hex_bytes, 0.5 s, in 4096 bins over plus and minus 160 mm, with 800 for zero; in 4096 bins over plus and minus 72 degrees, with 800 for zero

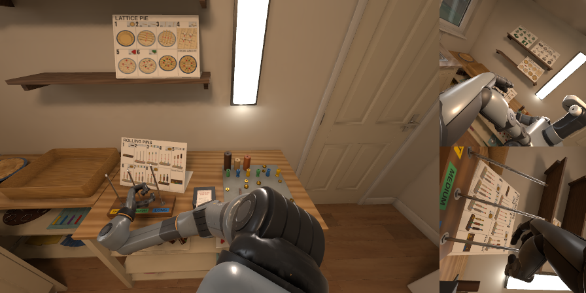R -310 574 490, 64 24 73, -65 -33 68, 10, tips 17 28 108, 26 65 109, 6 43 74, -13 41 65. L -243 31 -293, 68 24 70, 72 1 -70, 96, tips 17 13 122, 29 -106 123, 6 -107 125, -18 -107 121. Base. Head -62 34. Camera 764, 0 56 83, 100 0 0

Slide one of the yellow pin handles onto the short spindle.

2E76BD5F18117FF7F3E58800800800800800800800800800800800800800800800800800800000800800800800800800800800800800800800800800800800800
